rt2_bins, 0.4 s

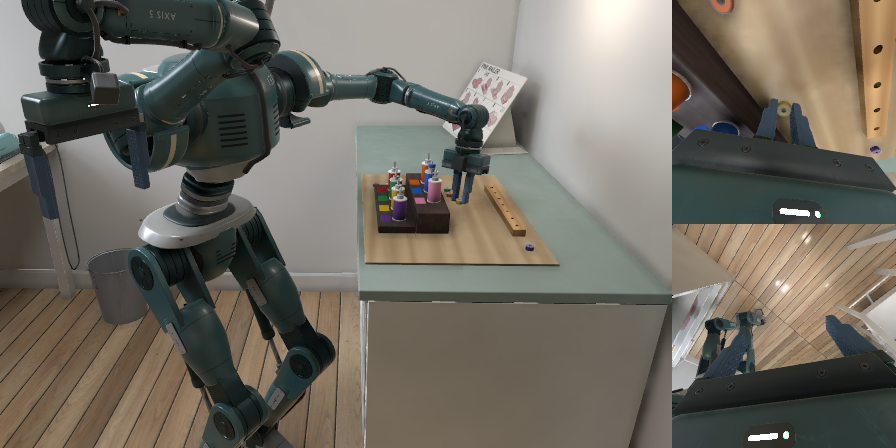R 340 -486 338, 0 0 -100, 0 -100 0, 110. L 402 460 49, -1 -14 -99, 100 -10 0, 18. Base. Camera 934 -822 568, -54 74 -40, 81 59 0

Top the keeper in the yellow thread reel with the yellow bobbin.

0 128 128 128 128 128 128 0 115 116 197 128 128 128 223 128 128 128
